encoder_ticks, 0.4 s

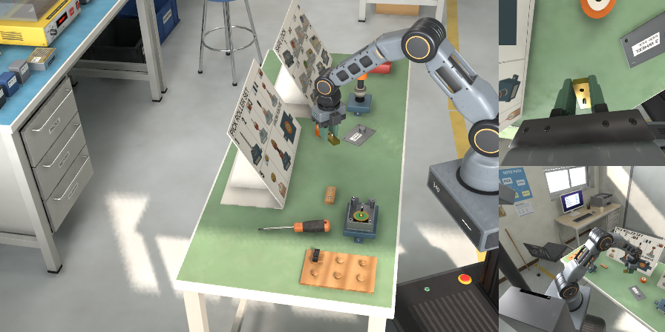R joints 47 38 94 0 48 31, 395 -364 899, -1 0 -100, -98 -20 1, 24. Torso joints 501. Base. Camera 1055 1266 2142, -19 -77 -61, -96 28 -5
2585,2485,3117,2044,2593,2406,24,501,0,0,2048

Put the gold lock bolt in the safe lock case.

2489,2384,3272,2047,2545,2067,14,501,0,0,2048
